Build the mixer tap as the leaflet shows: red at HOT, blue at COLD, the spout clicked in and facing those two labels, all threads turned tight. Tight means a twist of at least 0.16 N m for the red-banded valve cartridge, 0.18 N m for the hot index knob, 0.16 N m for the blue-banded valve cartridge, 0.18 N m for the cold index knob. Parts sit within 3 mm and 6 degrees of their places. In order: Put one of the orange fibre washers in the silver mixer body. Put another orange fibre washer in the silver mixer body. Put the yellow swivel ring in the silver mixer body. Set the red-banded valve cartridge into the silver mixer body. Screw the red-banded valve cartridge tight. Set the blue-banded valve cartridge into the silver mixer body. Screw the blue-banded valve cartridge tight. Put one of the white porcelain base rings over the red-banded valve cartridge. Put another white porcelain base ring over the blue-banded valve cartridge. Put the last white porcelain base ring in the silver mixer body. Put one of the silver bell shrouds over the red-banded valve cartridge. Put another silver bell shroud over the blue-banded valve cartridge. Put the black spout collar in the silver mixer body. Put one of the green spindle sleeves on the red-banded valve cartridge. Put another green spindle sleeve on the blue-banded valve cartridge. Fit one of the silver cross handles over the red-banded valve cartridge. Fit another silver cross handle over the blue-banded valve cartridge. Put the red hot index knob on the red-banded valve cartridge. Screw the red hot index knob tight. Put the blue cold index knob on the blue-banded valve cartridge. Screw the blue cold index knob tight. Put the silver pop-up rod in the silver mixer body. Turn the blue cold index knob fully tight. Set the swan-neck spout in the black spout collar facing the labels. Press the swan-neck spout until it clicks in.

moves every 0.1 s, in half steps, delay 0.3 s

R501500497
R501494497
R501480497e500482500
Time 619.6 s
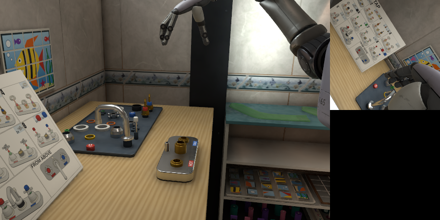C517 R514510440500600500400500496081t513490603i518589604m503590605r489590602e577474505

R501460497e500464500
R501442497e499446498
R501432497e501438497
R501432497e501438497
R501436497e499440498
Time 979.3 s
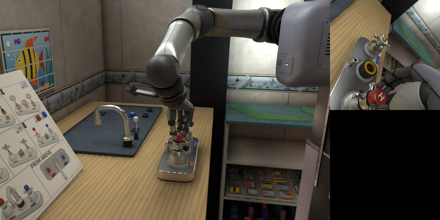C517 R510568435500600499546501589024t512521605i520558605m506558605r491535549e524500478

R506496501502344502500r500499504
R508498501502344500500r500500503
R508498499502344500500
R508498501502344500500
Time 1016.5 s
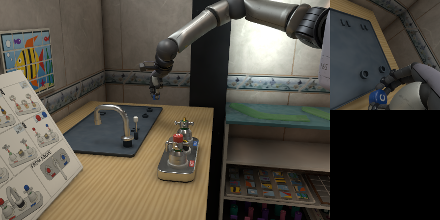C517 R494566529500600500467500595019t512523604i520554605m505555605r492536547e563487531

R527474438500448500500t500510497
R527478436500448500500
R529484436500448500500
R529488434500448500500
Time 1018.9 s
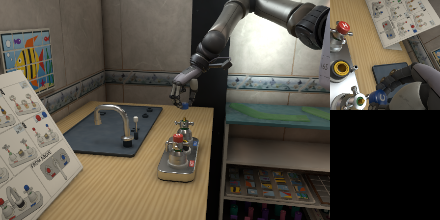C517 R517560474500600500407500463019t512523604i519554605m505555606r492536547e576481539

hold
R499512492504500497500
R496526489505500495500e474504482
R496532489
R497528492503500495500
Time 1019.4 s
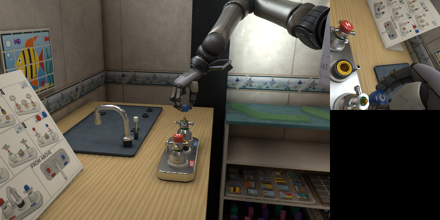C517 R517561474500600500407500462019t512523604i519554605m505555606r492536547e575482539

R500518498
R502510500
R504504499
R506504499
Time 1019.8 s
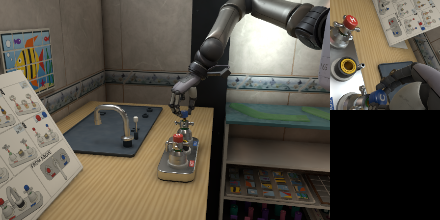C517 R516566473503600503407504462019t512523604i519554605m505555606r492536547e571483536

R508504501t500510498i500495498m500493497
R511504502m500492497
R511504502499500504500t501512497i500494498m500491496
R506504501496500511500t501511497i499496499m500493497
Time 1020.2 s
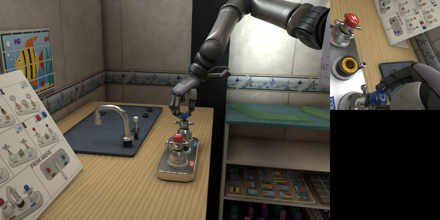C517 R517566473503600503407504462019t512523604i519554605m505556606r492536547e571483536

R504504499495500515500
R504506499493500518500t501513497i499495499m499492497
R502504498494500513500t501514496i499494498m499490496
R502502498496500509500i499493498
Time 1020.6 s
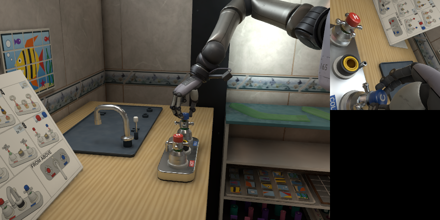C517 R517567473500600502407501462019t512523604i520554605m505556605r492536547e572484537

Rt502514496
hold
hold
hold
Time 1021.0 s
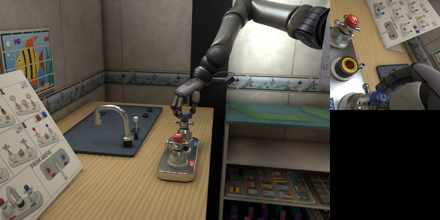C517 R517568473493600498408493463018t512524604i520553605m504556605r492536547e574488540

Rt501507498i499497499m500495498
Rt499500500i500499500m500499500
Rt500499500i500502500m500501500
Rt500498500i500503500m500503500
R498500502502500491500t500497500i500504500m500504500
R496496503503500485500t500497500
Ri500503500r500499502
R498494500503500491500t501498500i500503500r500499504
